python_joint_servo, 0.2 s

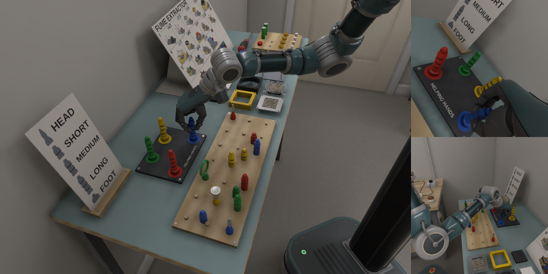R joints -6 25 10 104 15 -65 18, 468 -362 883, 1 -1 -100, 94 -33 1, 9, tips 15 35 123, 24 57 125, 5 60 125, -10 43 56, -22 42 51. Torso joints 840. Base. Camera 639 293 1487, -22 -69 -69, -93 36 -7
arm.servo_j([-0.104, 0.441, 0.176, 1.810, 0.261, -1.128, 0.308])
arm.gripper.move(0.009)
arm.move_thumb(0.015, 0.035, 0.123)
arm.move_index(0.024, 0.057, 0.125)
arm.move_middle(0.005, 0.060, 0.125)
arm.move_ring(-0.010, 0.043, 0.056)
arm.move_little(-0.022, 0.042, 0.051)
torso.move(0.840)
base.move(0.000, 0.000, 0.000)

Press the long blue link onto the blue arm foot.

arm.servo_j([-0.105, 0.448, 0.182, 1.836, 0.271, -1.164, 0.312])
arm.gripper.move(0.000)
arm.move_thumb(0.019, 0.065, 0.110)
arm.move_index(0.021, 0.043, 0.119)
arm.move_middle(0.005, 0.044, 0.117)
arm.move_ring(-0.010, 0.043, 0.055)
base.move(0.000, 0.000, 0.001)
